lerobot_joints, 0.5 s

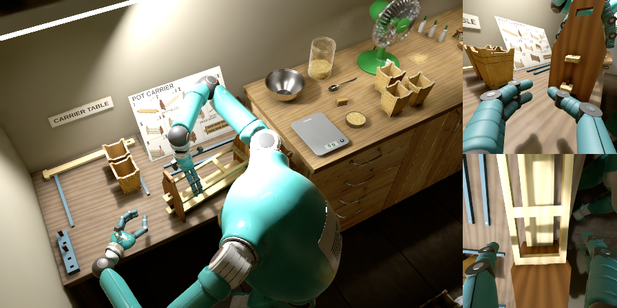R joints 121 63 -65 129 112 -94 -50, 349 -101 157, -2 0 -100, -82 58 1, 126, tips 0 -76 145, 12 74 147, -12 74 147. L joints 55 51 -28 93 137 -61 10, 489 54 76, -10 -99 -8, -99 10 0, 23, tips 0 21 145, 12 -19 146, -12 -19 147. Torso joints 390. Base. Camera -124 805 1443, 20 -63 -75, -96 -28 -2
{"right_j1.pos": 120.5, "right_j2.pos": 63.1, "right_j3.pos": -65.0, "right_j4.pos": 128.9, "right_j5.pos": 112.1, "right_j6.pos": -94.1, "right_j7.pos": -49.9, "right_grip.pos": 100, "right_thumb_x.pos": 0.0, "right_thumb_y.pos": -75.6, "right_thumb_z.pos": 145.5, "right_index_x.pos": 11.5, "right_index_y.pos": 73.9, "right_index_z.pos": 146.9, "right_middle_x.pos": -11.5, "right_middle_y.pos": 74.0, "right_middle_z.pos": 146.8, "left_j1.pos": 55.0, "left_j2.pos": 50.8, "left_j3.pos": -28.0, "left_j4.pos": 93.3, "left_j5.pos": 137.2, "left_j6.pos": -61.1, "left_j7.pos": 9.7, "left_grip.pos": 18, "left_thumb_x.pos": 0.0, "left_thumb_y.pos": 20.8, "left_thumb_z.pos": 145.0, "left_index_x.pos": 11.5, "left_index_y.pos": -19.2, "left_index_z.pos": 146.4, "left_middle_x.pos": -11.5, "left_middle_y.pos": -19.2, "left_middle_z.pos": 146.7, "t1.pos": 390.3, "forward.pos": 0.0, "left.pos": 0.0, "turn_left.pos": 0.0}

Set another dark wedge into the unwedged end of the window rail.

{"right_j1.pos": 120.5, "right_j2.pos": 63.1, "right_j3.pos": -65.1, "right_j4.pos": 128.9, "right_j5.pos": 112.1, "right_j6.pos": -94.1, "right_j7.pos": -50.0, "right_grip.pos": 100, "right_thumb_x.pos": 0.0, "right_thumb_y.pos": -75.5, "right_thumb_z.pos": 145.5, "right_index_x.pos": 11.5, "right_index_y.pos": 73.8, "right_index_z.pos": 146.9, "right_middle_x.pos": -11.5, "right_middle_y.pos": 73.4, "right_middle_z.pos": 147.0, "left_j1.pos": 42.9, "left_j2.pos": 60.6, "left_j3.pos": -28.4, "left_j4.pos": 112.6, "left_j5.pos": 124.8, "left_j6.pos": -20.6, "left_j7.pos": 23.6, "left_grip.pos": 19, "left_thumb_x.pos": 0.0, "left_thumb_y.pos": 20.8, "left_thumb_z.pos": 145.0, "left_index_x.pos": 11.5, "left_index_y.pos": -19.3, "left_index_z.pos": 146.4, "left_middle_x.pos": -11.5, "left_middle_y.pos": -19.3, "left_middle_z.pos": 146.7, "t1.pos": 390.3, "forward.pos": 0.0, "left.pos": 0.0, "turn_left.pos": 0.0}
